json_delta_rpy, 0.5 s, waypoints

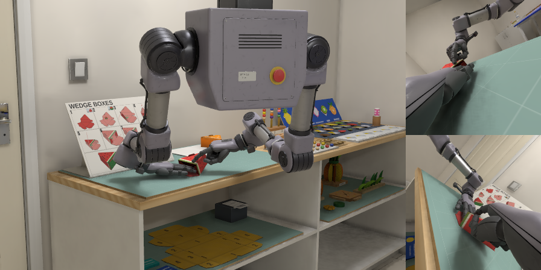R 511 -113 833, 25 38 -89, 31 84 44, 0, tips 32 78 95, 27 115 119, 5 41 64, -11 37 59, -27 36 54. L 522 28 764, 0 -42 -91, -2 91 -42, 29, tips 56 -104 74, 30 -143 97, 5 -153 102, -20 -146 96, -44 -122 85. Base. Camera -1326 659 1297, 91 -37 -17, -37 -93 0

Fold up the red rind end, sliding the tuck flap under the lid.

{"right": {"position": {"x": -4.4, "y": 8.2, "z": -8.1}, "rotation": {"roll": -0.1, "pitch": -3.9, "yaw": -1.6}, "thumb": {"thumb_x": -0.1, "thumb_y": -0.4, "thumb_z": -0.1}, "index": {"index_x": -0.9, "index_y": -8.7, "index_z": 3.7}, "middle": {"middle_x": 0.0, "middle_y": 0.1, "middle_z": 0.0}, "ring": {"ring_x": 0.2, "ring_y": 0.0, "ring_z": -0.1}, "little": {"little_x": 0.2, "little_y": 0.1, "little_z": -0.1}}, "left": {"position": {"x": -3.9, "y": 16.4, "z": -0.1}, "rotation": {"roll": 0.6, "pitch": 0.1, "yaw": 0.1}, "index": {"index_x": -0.5, "index_y": 0.7, "index_z": 0.6}, "middle": {"middle_x": 0.0, "middle_y": -0.7, "middle_z": -0.7}, "ring": {"ring_x": -0.1, "ring_y": 1.3, "ring_z": 2.1}, "little": {"little_x": 0.2, "little_y": 0.0, "little_z": -0.2}}}
